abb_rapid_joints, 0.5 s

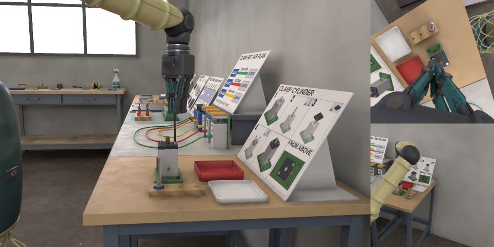R joints 143 18 54 92 -40 -80 -6, 705 4 207, 0 -1 -100, -85 53 -1, 4. Torso joints 424. Camera 810 -923 315, -9 98 -16, 100 9 1
MoveAbsJ [142.7,17.9,53.5,91.6,-40.5,-80.1,-6.0], vmax, fine, tool0;
g_MoveTo 4.2;
Set_torso [424.4];

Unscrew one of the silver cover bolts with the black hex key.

MoveAbsJ [134.2,23.4,66.8,93.2,-50.1,-86.9,-64.0], vmax, fine, tool0;
g_MoveTo 0.0;
